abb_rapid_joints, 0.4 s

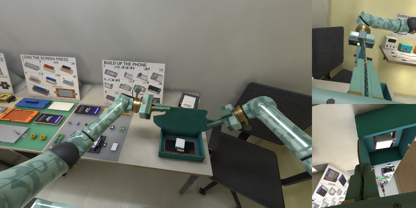R joints 44 40 -42 75 123 -90 -49, 504 -204 145, 1 71 -71, -100 1 0, 2. L joints 37 18 -35 72 143 -77 110, 498 8 237, 0 -100 0, -100 0 -6, 2. Torso joints 411. Base. Camera 123 11 649, 69 9 -72, 13 -99 0
T_ROB_R: MoveAbsJ [43.9,39.8,-42.1,75.5,122.5,-90.1,-49.2], vmax, fine, tool0;
T_ROB_R: g_MoveTo 2.5;
T_ROB_L: MoveAbsJ [37.0,18.2,-35.0,72.0,142.8,-76.9,110.4], vmax, fine, tool0;
T_ROB_L: g_MoveTo 2.0;
Set_torso [410.8];
Set_base [0.0,0.0,0.0];

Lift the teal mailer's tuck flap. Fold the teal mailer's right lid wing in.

T_ROB_R: MoveAbsJ [44.3,39.6,-42.3,74.9,122.8,-90.6,-49.0], vmax, fine, tool0;
T_ROB_R: g_MoveTo 5.1;
T_ROB_L: MoveAbsJ [31.8,16.5,-29.4,76.3,137.8,-79.7,87.4], vmax, fine, tool0;
T_ROB_L: g_MoveTo 3.3;
Set_base [0.0,-0.1,0.0];
